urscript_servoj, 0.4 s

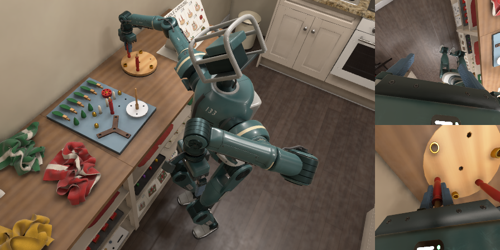R joints 64 98 -86 46 -72 77 105, 190 -785 88, 1 1 -100, -36 93 0, 19. L joints -5 133 38 99 -41 105 -147, 333 303 449, 0 0 -100, 0 -100 0, 110. Torso joints 430. Base. Camera 581 668 1232, -32 -54 -78, -90 43 8
servoj([1.1243, 1.7108, -1.5000, 0.8108, -1.2569, 1.3487, 1.8371]) # right
rq_move(211) # right
servoj([-0.0958, 2.3190, 0.6625, 1.7250, -0.7177, 1.8388, -2.5640]) # left
rq_move(0) # left
set_torso([0.430])
set_base([0.000, 0.000, 0.0000])

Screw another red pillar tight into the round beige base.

servoj([1.1052, 1.7101, -1.4741, 0.8052, -1.2581, 1.3595, 2.6008]) # right
rq_move(255) # right
servoj([-0.0962, 2.3253, 0.6654, 1.7140, -0.7137, 1.8454, -2.5673]) # left
set_torso([0.427])
